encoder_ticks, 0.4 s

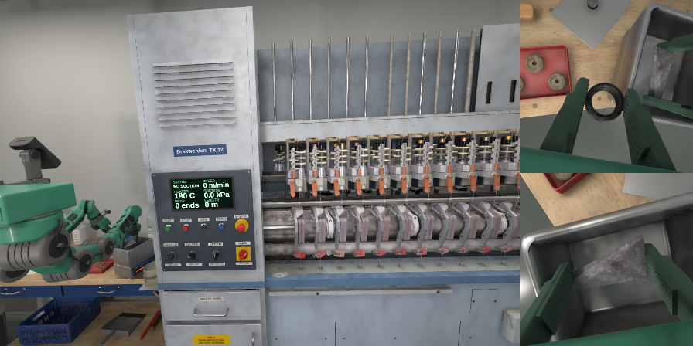R joints -15 41 28 35 159 114 -94, 646 12 1083, 9 32 -94, 96 -27 1, 79. L joints -11 13 48 62 141 120 -45, 625 109 1160, 42 -12 -90, -27 -96 0, 39. Torso joints 422. Base. Camera -521 -989 1683, 99 9 -13, 9 -100 -4
1874,2516,2365,2441,3859,3340,974,79,1927,2201,2592,2754,3652,3418,1533,39,422,0,0,2048

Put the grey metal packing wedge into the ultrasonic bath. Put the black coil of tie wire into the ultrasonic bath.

1874,2511,2308,2434,3908,3244,1003,70,1927,2202,2592,2754,3652,3418,1533,29,422,0,0,2048
